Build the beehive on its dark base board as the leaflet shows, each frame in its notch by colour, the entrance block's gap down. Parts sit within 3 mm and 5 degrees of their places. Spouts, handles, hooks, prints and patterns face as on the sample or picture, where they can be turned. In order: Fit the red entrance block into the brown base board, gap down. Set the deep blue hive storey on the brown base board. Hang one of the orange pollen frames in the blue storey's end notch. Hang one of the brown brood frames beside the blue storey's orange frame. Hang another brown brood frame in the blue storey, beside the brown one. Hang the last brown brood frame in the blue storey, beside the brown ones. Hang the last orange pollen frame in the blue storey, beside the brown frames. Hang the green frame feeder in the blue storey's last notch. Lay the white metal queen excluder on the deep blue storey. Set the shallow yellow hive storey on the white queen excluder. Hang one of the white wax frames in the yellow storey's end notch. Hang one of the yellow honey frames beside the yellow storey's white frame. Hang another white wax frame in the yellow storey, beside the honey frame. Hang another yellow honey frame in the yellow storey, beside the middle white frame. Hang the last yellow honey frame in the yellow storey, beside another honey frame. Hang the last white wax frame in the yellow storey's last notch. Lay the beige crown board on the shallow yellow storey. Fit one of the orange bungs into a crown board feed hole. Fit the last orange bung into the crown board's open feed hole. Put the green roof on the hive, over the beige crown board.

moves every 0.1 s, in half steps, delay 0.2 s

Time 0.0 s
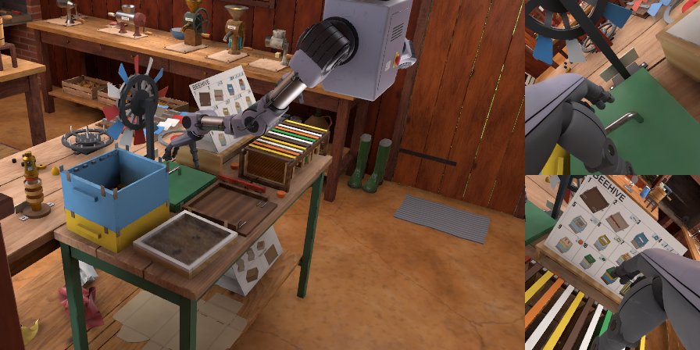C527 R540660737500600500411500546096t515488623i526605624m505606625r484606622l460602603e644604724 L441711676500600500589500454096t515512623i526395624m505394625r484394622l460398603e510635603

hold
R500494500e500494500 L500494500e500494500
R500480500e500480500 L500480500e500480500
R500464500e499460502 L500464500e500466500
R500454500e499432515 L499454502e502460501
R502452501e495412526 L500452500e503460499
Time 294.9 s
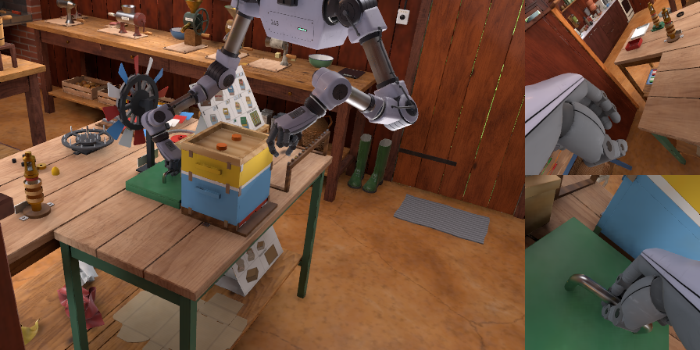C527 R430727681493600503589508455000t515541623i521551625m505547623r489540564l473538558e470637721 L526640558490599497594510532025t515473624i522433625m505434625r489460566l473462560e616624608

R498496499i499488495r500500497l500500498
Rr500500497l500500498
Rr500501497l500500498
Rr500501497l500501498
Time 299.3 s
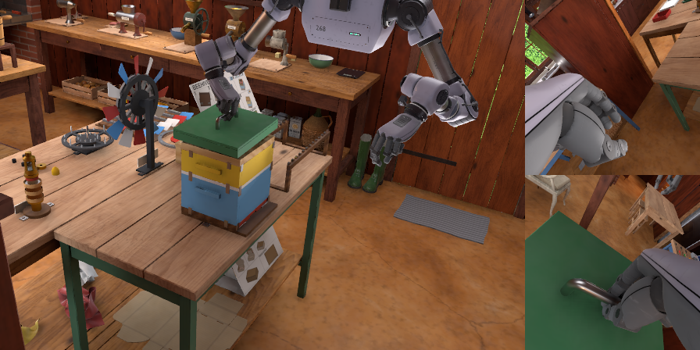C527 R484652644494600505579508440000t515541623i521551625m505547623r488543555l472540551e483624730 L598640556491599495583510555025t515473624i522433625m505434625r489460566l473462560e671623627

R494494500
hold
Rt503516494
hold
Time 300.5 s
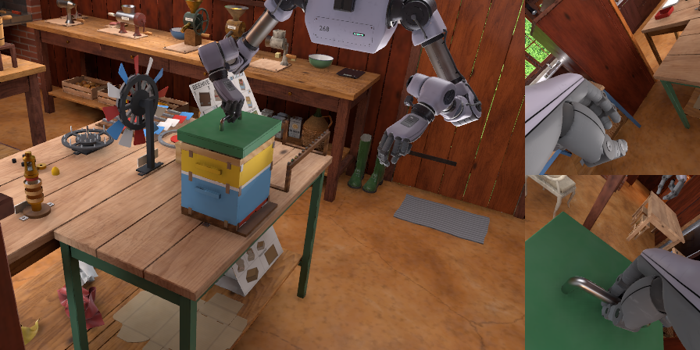C527 R485653643493600501583506444000t515541623i521551625m505547623r488543555l472540551e484623730 L601640557491599495582510556025t515473624i522433625m505434625r489460566l473462560e675624629

hold
hold
hold
hold
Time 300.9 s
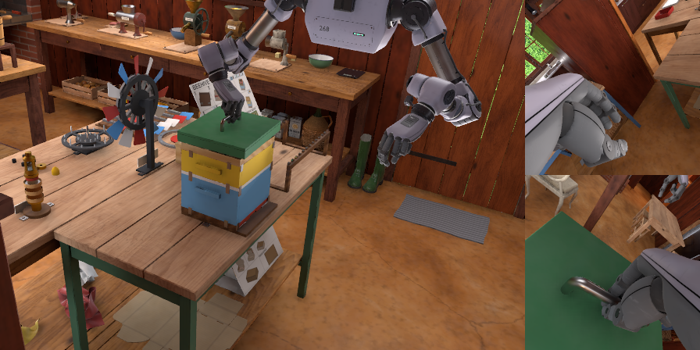C527 R485653643493600499584505446000t515541623i521551625m505547623r488543555l472540551e484623730 L601640557491599495582510556025t515473624i522433625m505434625r489460566l473462560e675624629

hold
R498498499
hold
hold
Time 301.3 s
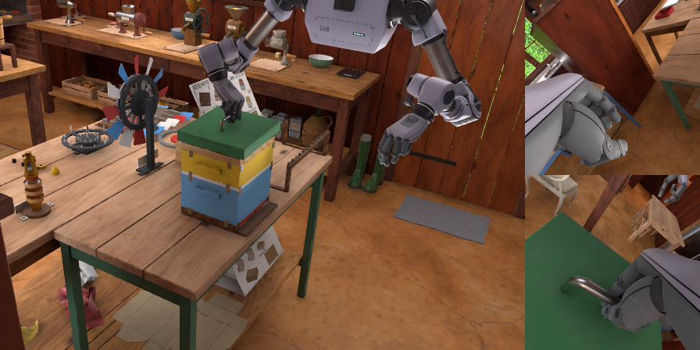C527 R485653643493600499584505446000t515541623i521551625m505547623r488543555l472540551e484623730 L601640557491599495582510556025t515473624i522433625m505434625r489460566l473462560e675624629

hold
R500506500497502503500
R499516502496504505500
R499522502499504504500
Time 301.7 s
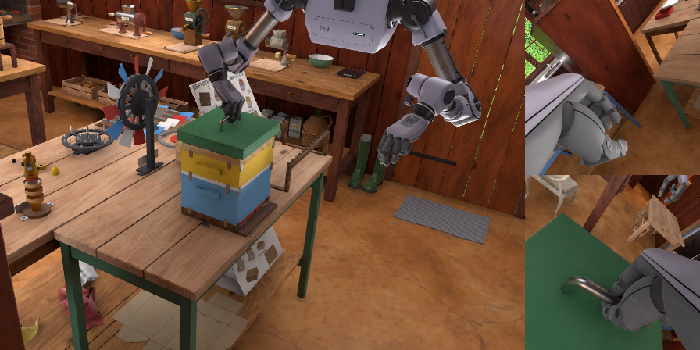C527 R485653643493600499584505445000t515541623i521551625m505547623r488543555l472540551e484623730 L601640557491599495582510556025t515473624i522433625m505434625r489460566l473462560e675624629

R498524499499502502500
R500524500
R500520500
R500518500
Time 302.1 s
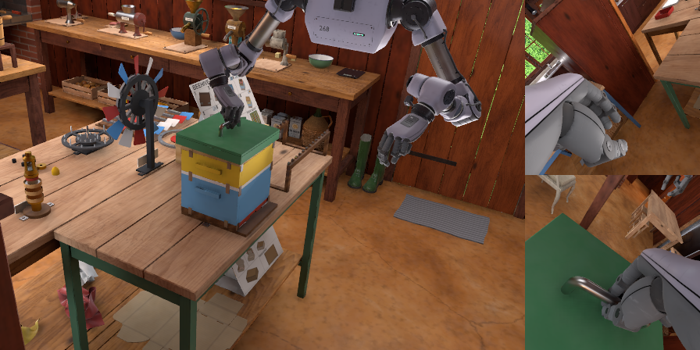C527 R485659643491600497582506444000t515541623i521551625m505547623r488543555l472540551e489626731 L601640557491599495582510556025t515473624i522433625m505434625r489460566l473462560e675624629

R500516500
R500512500i499488495
R500506500
hold
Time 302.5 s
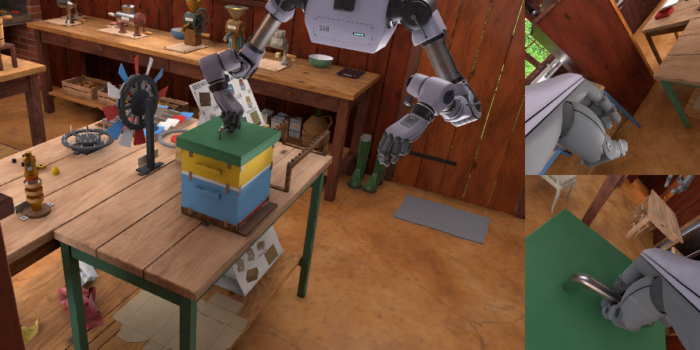C527 R485662643491600497582506444000t515542623i521550625m505547623r488543555l472540551e492628731 L601640557491599495582510556025t515473624i522433625m505434625r489460566l473462560e675624629

hold
R501502503
R502494501
R502494501
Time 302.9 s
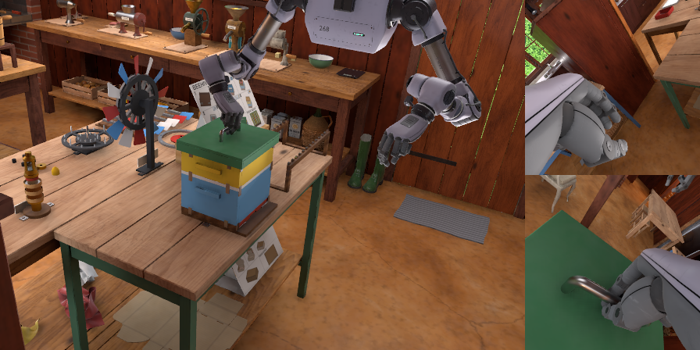C527 R485663643491600497582506444000t515542623i521551625m505547623r488543555l472540551e493628730 L601641557491599495582510556025t515473624i522433625m505434625r489460566l473462560e675624629

R502494501
R501498503
R502500501
R502500501
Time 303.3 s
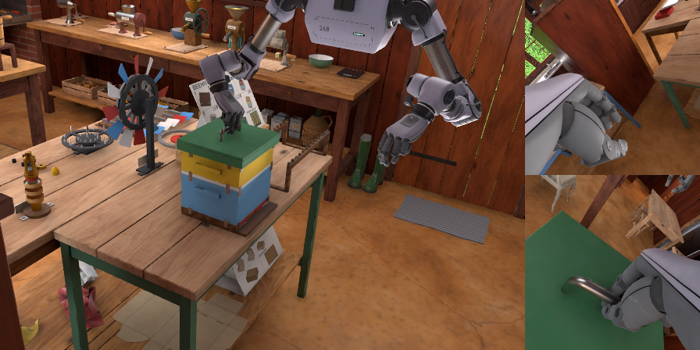C527 R485663643491600497582506444000t515542623i521551625m505547623r488543555l472540551e493628731 L601640557491599495582510556025t515473624i522433625m505434625r489460566l473462560e675624629

hold
hold
R500502500
R498508499t502512495i499491496m500497498
Rt501504499i500497499m500499500
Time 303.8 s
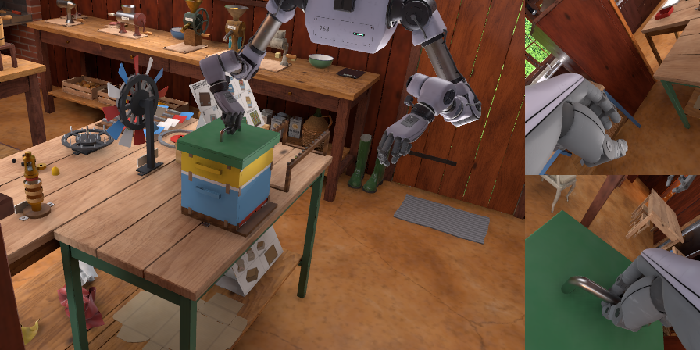C527 R486663643491600497582506444000t515542623i521551625m505547623r488543555l472540551e494629731 L601640556491599495582510556025t515473624i522433625m505434625r489460566l473462560e675624629

R500504500t500499500i500501500m500501500
hold
R500500500t500499500i500501500m500501500
R500498500t500499500i500502500m500501500
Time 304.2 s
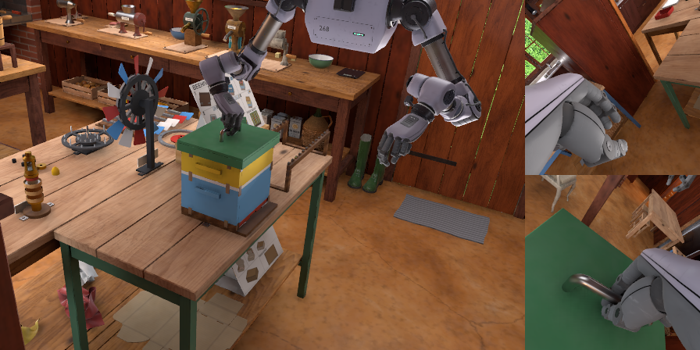C527 R485664643491600497582506444000t515540624i521551625m505548623r488543555l472540551e494629730 L601640557491599495582510556025t515473624i522433625m505434625r489460566l473462560e675624629

Rt500497500i500505500m500505500r500499502l500499501
R500498500t500492500i501509500m500511501r500499505l500499504
R500494500t500489501i501511500m500514502r500499505l501498505
R502480501t500487501i501511500m500514502r500499505l500498505
R504464501t500490500i501509500m500511501r500499505l500499504
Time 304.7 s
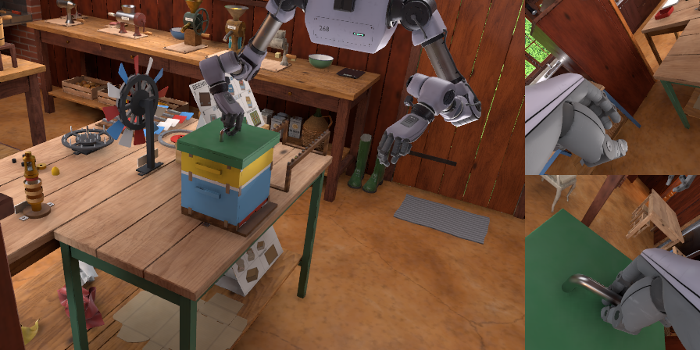C527 R485664643491600497582506444003t515537624i521556625m505553623r488542558l472539553e494629730 L601640557491599495582510556025t515473624i522433625m505434625r489460566l473462560e675624629

R504460501r500499504l500500503
R504464501t500499500r500499503l500500502
R502478501
hold
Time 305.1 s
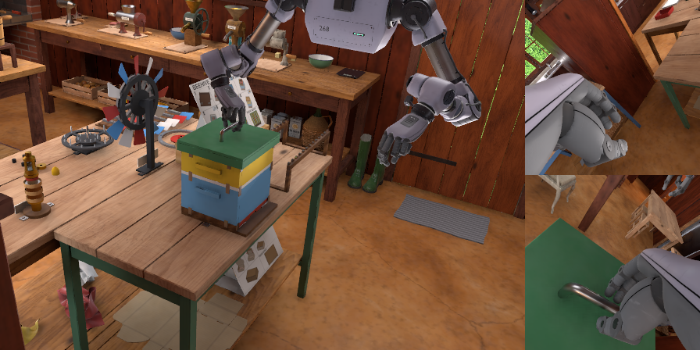C527 R486658643490600497582506444030t515524624i522569625m505568625r489541564l473538558e490626731 L601640557491599495582510556025t515473624i522433625m505434625r489460566l473462560e675624629

hold
R500500500
R500496500
R500476500
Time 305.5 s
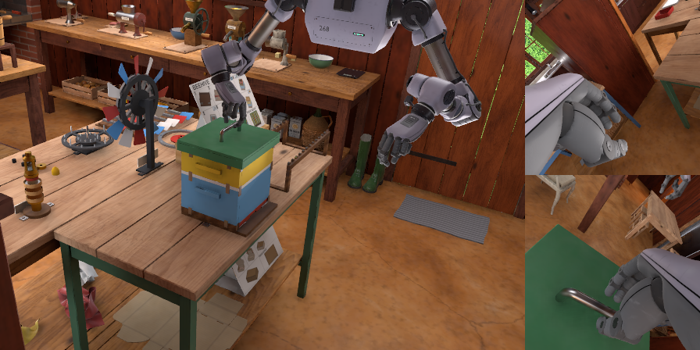C527 R486655644491600497582506444030t515524624i522569625m505569625r489540566l473538559e487625732 L601640557491599495582510556025t515473624i522433625m505434625r489460566l473462560e675624629

R500452500
R498430499
R500420500t500498500i500501500m500502500
R500432500t500495500i500505500m500505500
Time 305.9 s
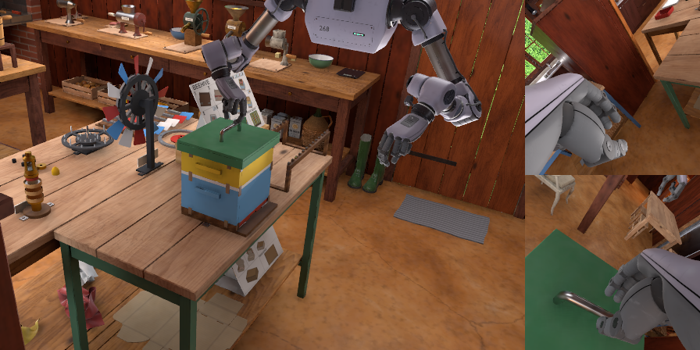C527 R486650644490599497582506444030t515524624i522569625m505569625r489540566l473538559e482621733 L601640557491599495582510556025t515473624i522433625m505434625r489460566l473462560e675624629

R500450500t500493500i501507500m500507500
R500474500
R500492500m500503500
hold
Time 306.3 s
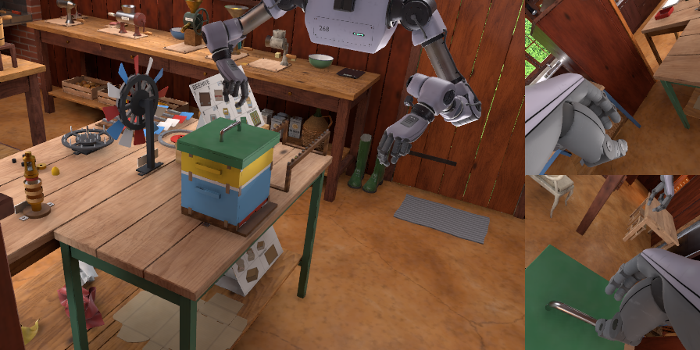C527 R486635644490599497582506444038t515520624i523574625m505574625r489540566l473538559e467606734 L601640557491599495582510556025t515473624i522433625m505434625r489460566l473462560e675624629

R500500500
hold
hold
hold
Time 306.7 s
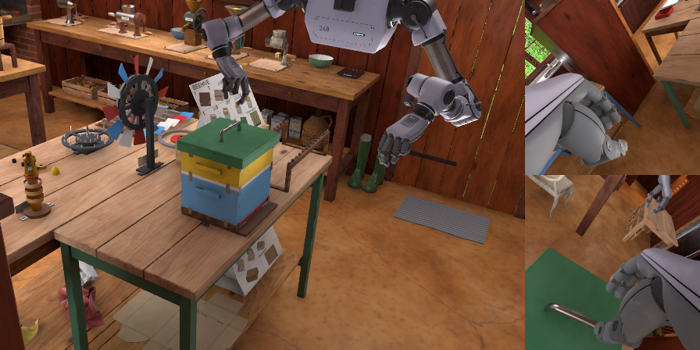C527 R486634644491600497582506444044t515517624i523577625m505577625r489540566l473538559e466604734 L601640557491599495582510556025t515473624i522433625m505434625r489460566l473462560e675624629

hold
hold
hold
hold
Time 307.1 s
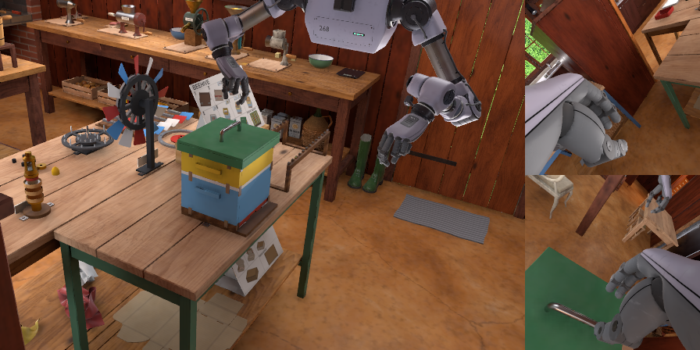C527 R486634644491600497582506444044t515517624i523577625m505577625r489540566l473538559e466604734 L601640557491599495582510556025t515473624i522433625m505434625r489460566l473462560e675624629

hold
hold
hold
hold
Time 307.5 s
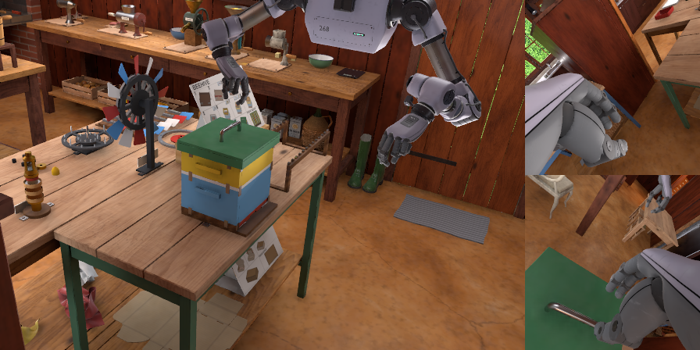C527 R486634644491600497582506444044t515517624i523577625m505577625r489540566l473538559e466604734 L601640557491599495582510556025t515473624i522433625m505434625r489460566l473462560e675624629

done
